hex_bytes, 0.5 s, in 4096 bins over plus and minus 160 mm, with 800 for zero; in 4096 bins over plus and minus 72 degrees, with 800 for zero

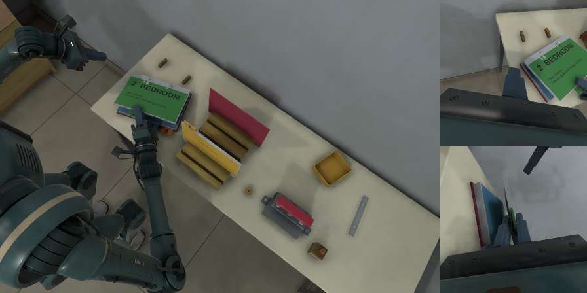R -208 892 430, -26 1 97, 0 -100 2, 12. L -322 832 584, 63 71 32, 46 -1 -89, 0. Base. Camera 1755, 6 94 33, 100 -6 0

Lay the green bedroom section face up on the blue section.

7F27C68229B17F490BB17800800800800800800FEE800800800
